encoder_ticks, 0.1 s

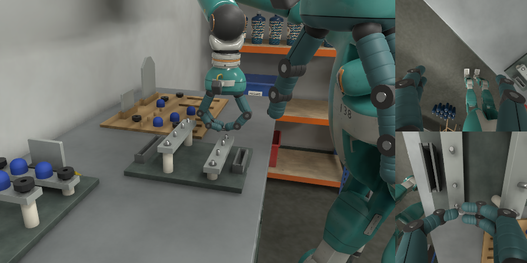R joints 113 69 -99 126 96 -69 117, 384 -173 912, -1 -1 -100, 77 -64 0, 5, tips 0 -13 130, 12 9 131, -12 8 131. L joints 133 69 -106 92 -61 84 -47, 508 232 1076, 0 0 -100, 0 -100 0, 126, tips 0 75 145, 12 -74 147, -12 -74 147. Torso joints 450. Base. Camera 736 435 1180, -40 -84 -36, -91 42 2
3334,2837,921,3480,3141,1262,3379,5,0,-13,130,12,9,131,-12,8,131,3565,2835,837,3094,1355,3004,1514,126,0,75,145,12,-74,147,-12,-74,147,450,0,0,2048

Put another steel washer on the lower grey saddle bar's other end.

3332,2835,921,3486,3136,1264,3387,0,0,-9,128,12,6,129,-12,6,129,3565,2835,837,3094,1355,3004,1514,126,0,75,145,12,-74,147,-12,-74,147,450,0,0,2048
